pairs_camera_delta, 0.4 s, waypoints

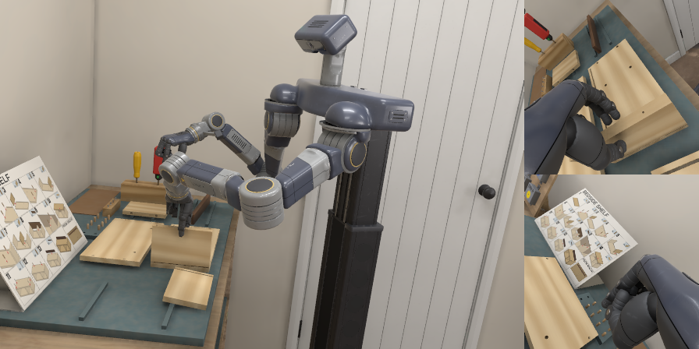R -324 -29 1668, -42 91 -3, -66 -33 -67, 0, tips 21 44 80, 18 48 125, 6 44 75, -10 40 66, -22 39 60. L -226 156 1440, -11 96 25, 1 26 -97, 28, tips 14 -24 124, 23 -68 125, 7 -67 125, -10 -40 60, -22 -40 55. Base. Camera 678, 10 -96 -25

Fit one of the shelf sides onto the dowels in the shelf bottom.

R: position x=-1 y=+0 z=+0 thumb thumb_x=+0 thumb_y=+0 thumb_z=+1 index index_x=-1 index_y=+1 index_z=+0 middle middle_x=+0 middle_y=+0 middle_z=+0 ring ring_x=+0 ring_y=+0 ring_z=+0 little little_x=+0 little_y=-1 little_z=+1 | L: position x=+4 y=-18 z=-24 rotation rx=-0.7 ry=+1.6 rz=-0.1 grip=-1 thumb thumb_x=+1 thumb_y=+0 thumb_z=+0 index index_x=+1 index_y=+0 index_z=+0 middle middle_x=+0 middle_y=-1 middle_z=+0 ring ring_x=+0 ring_y=+0 ring_z=+3 little little_x=+1 little_y=+1 little_z=+4 | base forward=+0 left=+0 turn_left=+0.0
